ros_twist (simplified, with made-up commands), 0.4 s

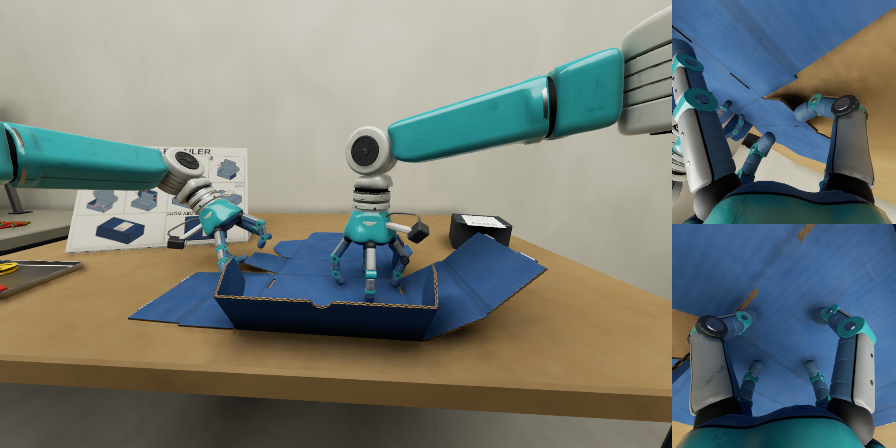R 528 -55 15, 0 0 -100, 8 100 0, 79, tips 0 -46 123, 47 0 123, 0 46 123, -47 0 123. L 603 169 33, -5 -64 -77, 7 76 -64, 33, tips 0 24 111, 96 0 109, 0 -23 111, -95 0 110. Base. Head 0 14. Camera 169 1 207, 97 0 -25, 0 -100 0

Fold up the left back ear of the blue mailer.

right_twist: {linear: {x: 0.000, y: 0.000, z: 0.000}, angular: {x: 0.00, y: 0.00, z: 0.00}}
right_gripper: {position: 0.079}
right_thumb: {thumb_x: 0.000, thumb_y: 0.000, thumb_z: 0.000}
right_index: {index_x: 0.000, index_y: 0.000, index_z: 0.000}
right_middle: {middle_x: 0.000, middle_y: 0.000, middle_z: 0.000}
right_ring: {ring_x: 0.000, ring_y: 0.000, ring_z: 0.000}
left_twist: {linear: {x: -0.001, y: -0.010, z: 0.021}, angular: {x: 0.00, y: 0.00, z: 0.00}}
left_gripper: {position: 0.030}
left_thumb: {thumb_x: 0.000, thumb_y: 0.000, thumb_z: 0.000}
left_index: {index_x: 0.000, index_y: 0.000, index_z: 0.000}
left_middle: {middle_x: 0.000, middle_y: 0.000, middle_z: 0.000}
left_ring: {ring_x: 0.000, ring_y: 0.000, ring_z: 0.000}
cmd_vel: {linear: {x: 0.000, y: 0.000}, angular: {z: 0.000}}
head: {pan: 0.00, tilt: 0.00}
